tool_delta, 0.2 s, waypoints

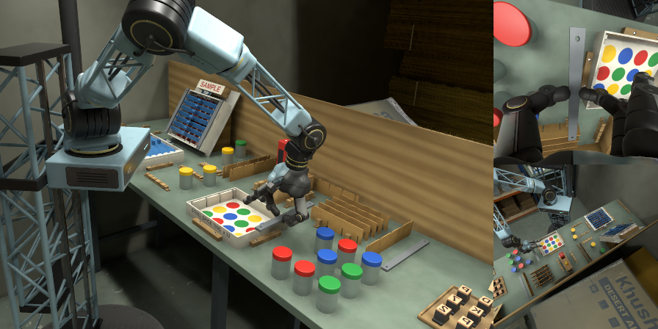R 130 569 1044, -13 98 14, -69 -20 69, 13, tips 0 -21 158, 30 108 170, 0 15 160, -30 97 175. Base. Camera 672, 2 37 93, 100 -6 0

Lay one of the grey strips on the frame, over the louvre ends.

R486629505500500501487t500512494i500500499m500480488r500498501 B500500500
